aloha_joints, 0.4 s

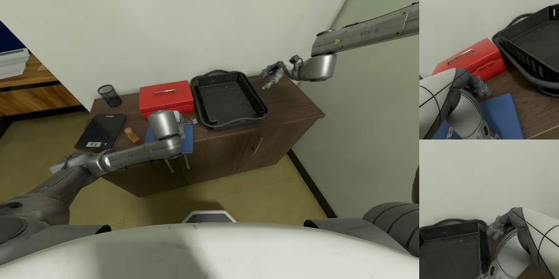R joints 108 66 -131 89 -139 -2 -51, 737 -275 160, 20 61 -76, 97 -21 9, 76, tips 11 4 134, 25 97 136, 7 97 136, -12 98 132. L joints 35 38 -58 134 10 -104 94, 532 112 49, 11 -15 -98, -96 -28 -7, 81, tips 11 -6 134, 25 -99 136, 7 -108 136, -12 -113 131. Torso joints 596. Camera 127 -3 553, 57 -1 -82, -2 -100 0
[0.619, 0.661, -1.015, 2.347, 0.166, -1.822, 1.635, 0.78, 0.011, -0.006, 0.134, 0.025, -0.099, 0.136, 0.007, -0.108, 0.136, -0.012, -0.113, 0.131, 1.888, 1.159, -2.279, 1.555, -2.430, -0.033, -0.885, 0.74, 0.011, 0.004, 0.134, 0.025, 0.097, 0.136, 0.007, 0.097, 0.136, -0.012, 0.098, 0.132, 0.596]

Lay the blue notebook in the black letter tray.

[0.527, 0.764, -1.199, 2.444, -0.262, -1.698, 1.645, 0.57, 0.014, -0.022, 0.134, 0.025, -0.083, 0.135, 0.007, -0.109, 0.136, -0.012, -0.113, 0.132, 1.891, 1.158, -2.282, 1.554, -2.430, -0.033, -0.883, 0.73, 0.011, 0.005, 0.134, 0.025, 0.097, 0.136, 0.007, 0.097, 0.136, -0.012, 0.097, 0.131, 0.595]
